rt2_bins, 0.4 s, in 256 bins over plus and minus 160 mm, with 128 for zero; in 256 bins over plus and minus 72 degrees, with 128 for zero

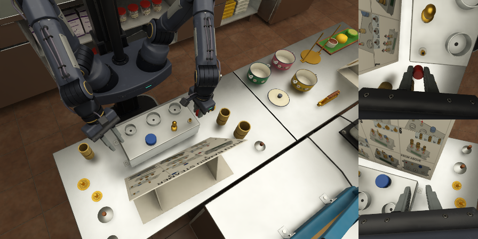R 496 -218 197, 47 17 -87, 34 -94 0, 31. L 508 131 149, 0 1 -100, -100 0 0, 21. Base. Camera 861 -230 918, -41 31 -86, 52 85 6

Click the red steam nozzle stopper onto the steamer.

0 128 128 128 128 128 128 184 123 122 121 128 128 128 231 128 128 128
